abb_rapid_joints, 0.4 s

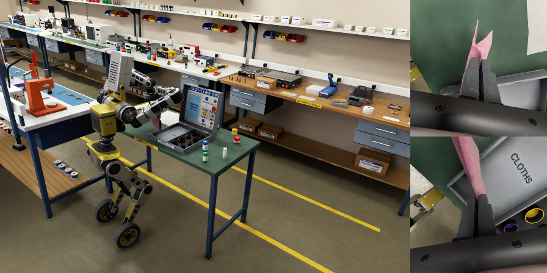R joints 126 30 -104 120 119 -79 9, 321 -74 168, 0 1 -100, 96 -27 0, 2. L joints 134 30 -119 113 124 -74 142, 370 104 167, 0 0 -100, 96 -27 0, 2. Torso joints 314. Base. Camera -795 -1785 1019, 61 66 -44, 75 -66 5
T_ROB_R: MoveAbsJ [125.6,30.4,-104.3,120.3,118.8,-79.3,8.9], vmax, fine, tool0;
T_ROB_R: g_MoveTo 2.2;
T_ROB_L: MoveAbsJ [133.5,30.3,-119.1,112.7,123.5,-74.1,142.2], vmax, fine, tool0;
T_ROB_L: g_MoveTo 2.4;
Set_torso [314.1];
Set_base [0.0,0.0,0.0];

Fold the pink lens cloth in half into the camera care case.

T_ROB_R: MoveAbsJ [125.6,30.3,-104.3,120.3,118.8,-79.4,8.9], vmax, fine, tool0;
T_ROB_R: g_MoveTo 0.7;
T_ROB_L: MoveAbsJ [133.5,30.3,-119.1,112.7,123.4,-74.1,142.2], vmax, fine, tool0;
T_ROB_L: g_MoveTo 1.5;
Set_base [0.0,0.0,-12.3];
